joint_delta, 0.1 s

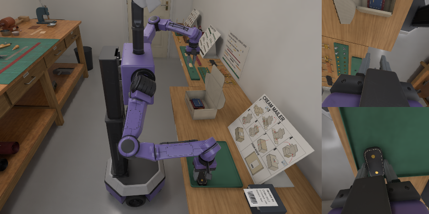R joints 149 130 35 110 -80 -122 -54, 334 -528 18, 1 1 -100, 100 2 1, 47. L joints 143 62 47 116 -35 -104 -13, 440 279 247, 0 0 -100, -100 0 0, 31. Torso joints 738. Base. Camera 44 -1055 841, 11 79 -60, 99 -11 5

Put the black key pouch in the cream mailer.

R500499501500502499501489 B500500500
